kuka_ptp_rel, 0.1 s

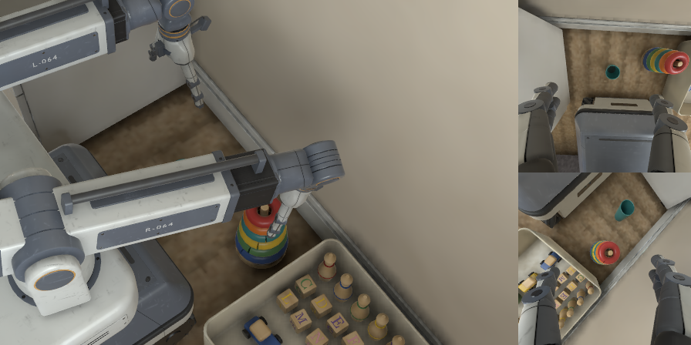R joints 15 80 56 19 -89 -66, 487 -207 364, -6 35 -93, 67 71 22, 126, tips 0 -75 146, 12 74 147, -12 74 147. L joints -8 86 9 0 -86 98, 475 112 405, 0 0 -100, 0 -100 0, 126, tips 0 75 145, 12 -74 147, -12 -74 147. Torso joints 168. Camera -60 -788 1841, 32 38 -87, 80 -60 4

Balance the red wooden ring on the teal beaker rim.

R: PTP_REL {A1 0.70, A2 -0.45, A3 1.0, A4 1.86, A5 0.13, A6 2.64}
